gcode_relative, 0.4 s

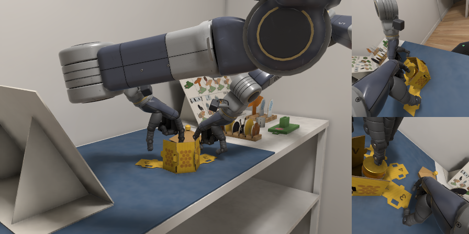R 534 -64 22, 0 0 -100, 99 14 0, 35, tips 15 12 111, 15 81 112, 6 44 74, -10 41 66, -22 39 60. L 529 102 81, 0 -2 -100, 16 99 -2, 53, tips 15 0 125, 15 -93 126, 7 -44 74, -10 -40 66, -21 -39 59. Base. Camera -196 596 340, 79 -58 -21, -59 -81 0

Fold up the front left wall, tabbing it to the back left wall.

T1 G91 G1 X0.3 Y-0.1 Z-17.4 A-0.1 B0.0 C0.2 S34.6
T2 G91 G1 X0.0 Y0.0 Z0.0 A0.0 B0.0 C0.0 S51.7
